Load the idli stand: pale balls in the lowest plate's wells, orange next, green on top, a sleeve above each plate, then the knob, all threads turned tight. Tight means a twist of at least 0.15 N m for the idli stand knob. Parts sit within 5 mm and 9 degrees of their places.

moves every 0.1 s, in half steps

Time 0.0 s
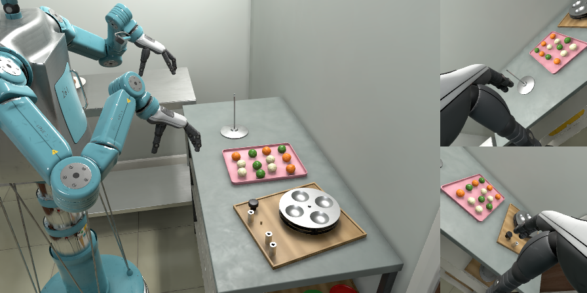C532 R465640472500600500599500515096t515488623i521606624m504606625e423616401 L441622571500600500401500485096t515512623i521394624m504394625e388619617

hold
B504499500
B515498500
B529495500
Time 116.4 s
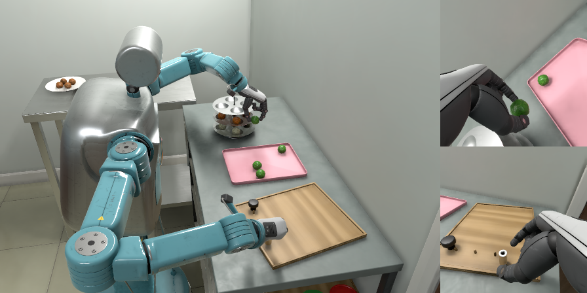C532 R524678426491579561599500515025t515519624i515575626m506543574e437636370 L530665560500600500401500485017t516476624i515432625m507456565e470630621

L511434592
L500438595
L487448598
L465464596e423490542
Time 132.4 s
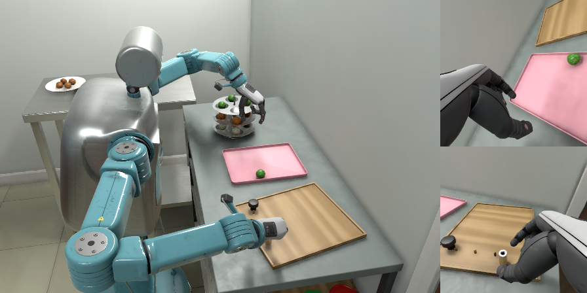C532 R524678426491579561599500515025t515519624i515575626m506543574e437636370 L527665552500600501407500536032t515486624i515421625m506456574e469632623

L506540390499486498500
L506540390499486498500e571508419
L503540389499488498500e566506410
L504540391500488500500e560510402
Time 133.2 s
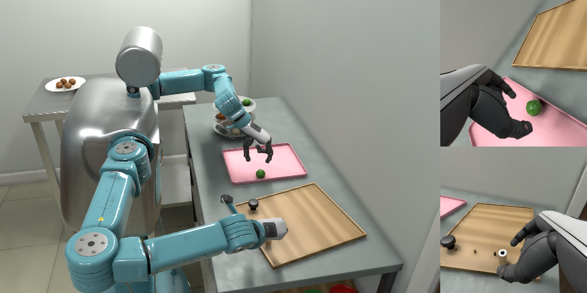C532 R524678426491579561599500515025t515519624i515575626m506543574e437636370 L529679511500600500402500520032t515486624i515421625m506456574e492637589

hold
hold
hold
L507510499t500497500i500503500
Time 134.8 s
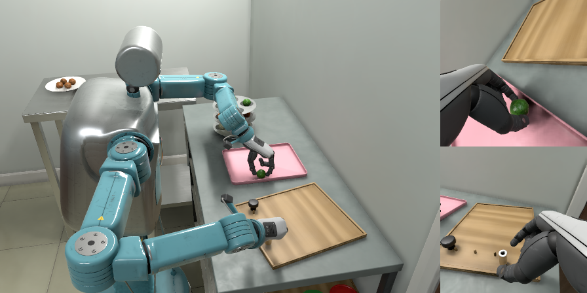C532 R524678426491579561599500515025t515519624i515575626m506543574e437636370 L531691509500600500402500519016t515475624i516431625m506456573e493644587

L500498500i500506499m500500497
L500486500m500500497
L500468503m500500497
L496444514t501494499i501507499m500500497
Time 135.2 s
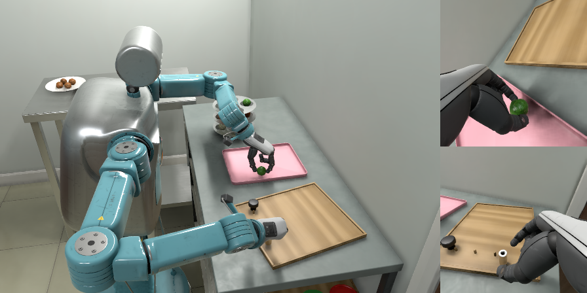C532 R524678426491579561599500515025t515519624i515575626m506543574e437636370 L531687510500600500402500519015t515474624i515431625m506456568e493642587

L492428532e492456532
L486430558m500500497e481456556
L480442580e468468575
L478454593e457478584
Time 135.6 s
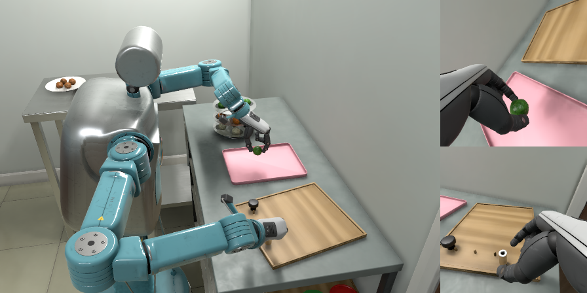C532 R525677426491579561599500515025t515519624i515575626m506543574e437636370 L528673523501600500402501519015t515474624i515432625m506456565e489634598

L477460596
L477462596
L477460596
L476460597
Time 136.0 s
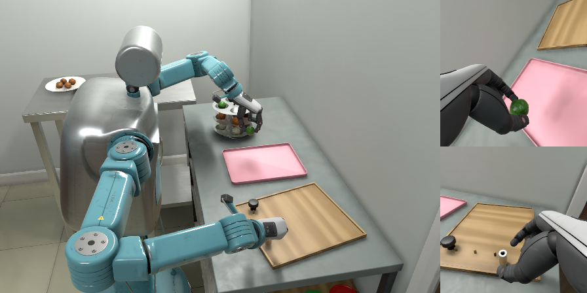C532 R525678426491579561599500515025t515519624i515575626m506543574e437636370 L523665544501600500402501519015t515474624i515432625m506456565e477631615

L476462597
L477462596
L477462596e419488559
L476464597e415486551
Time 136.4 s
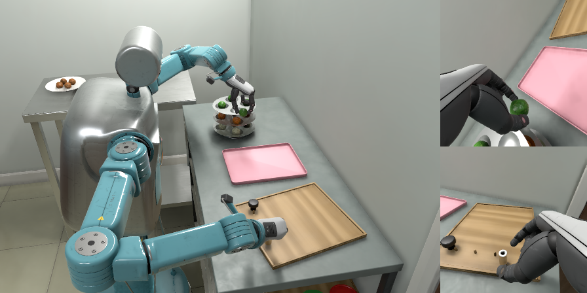C532 R524678426491579561599500515025t515519624i515575626m506543574e437636370 L519658561501600500402501519015t515474624i515432625m506456565e461630629

L476472594
L484500575
L489534553500500503500
L496544527
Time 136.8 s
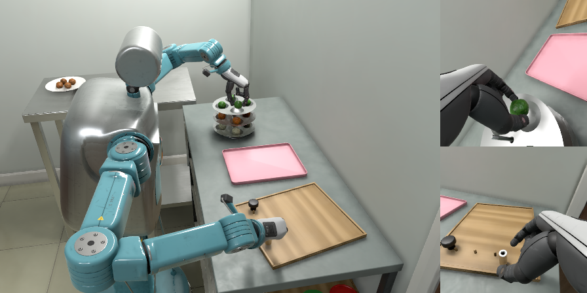C532 R524678426491579561599500515025t515519624i515575626m506543574e437636370 L515659578500600500402500519015t515474624i515432625m506456565e446631636

L499534508
L499518498
hold
hold
hold
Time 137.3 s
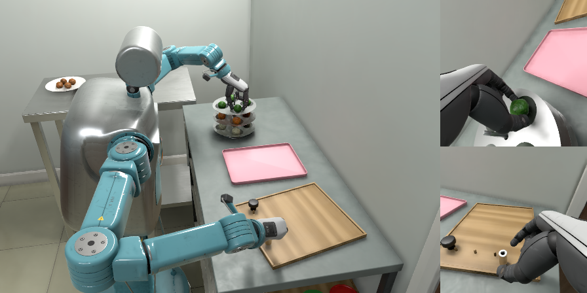C532 R524678426491579561599500515025t515519624i515575626m506543574e437636370 L515662578500600500402500519015t515474624i515432625m506456565e444633637

R514510517t500505500i500493500 L500498500t500497499i500503499
R527522533 L500496500t500499500i500501500
R524534529t500505500i500493500 L503494500t500501500i500499500
R514540517t500504500i500493500 L501490502t500502500i500498500
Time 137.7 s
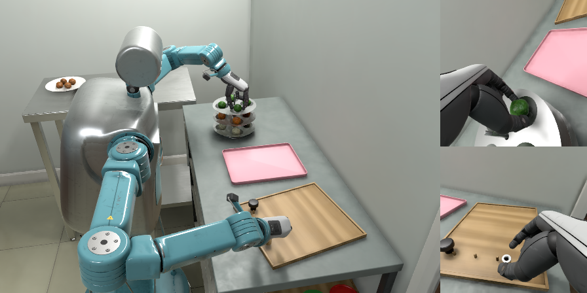C532 R528682431491579561599500515017t515524624i515569626m506543574e443636370 L515662578500600500402500519017t515476624i515431625m506456565e444632636

R504538507500500500500t500504500i500493500 L500480500t500502500i500498500
R500532503t500504500i500493499 L497466503t500503500i500497500
R500520500t500504500i501493500 L487450516497496500500t500508500i500492500m500500504
Rt500505500i501494500 L477438535494492499500t500511500i500489500m500500506
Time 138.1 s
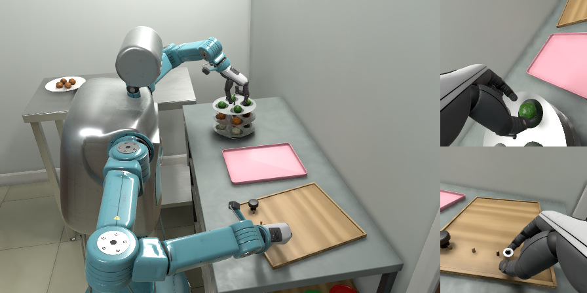C532 R529688432491579561599500515009t515528624i515561626m506543574e445636370 L514655579500600499402500518023t515480624i515426625m506457566e444630636

Rt500505500i501494500 L458448560493488501500m500500506
Rt500502500i500496499 L444468577490484500500m500500505
Rt501507498i501492497m500500498 L437488587488480502500
R500496500t501512496i502487495m500500497 L436500589487478500500m500500502
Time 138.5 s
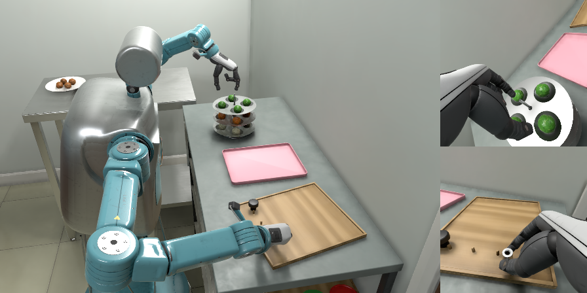C532 R529688432491579561599500515007t515529625i516558626m506543574e445636370 L505647592501600493400501509036t515488624i515418625m506457573e426630640

R500482500t501514496i502487495m500500497 L436510589487480500500
R500462500t501515495i502486495m500500497 L436516589488480502500
R499434506t501515496m500500497 L437524585488480502500e395512479
R498416517500498500500t501514496m500500497 L444526577490482500500
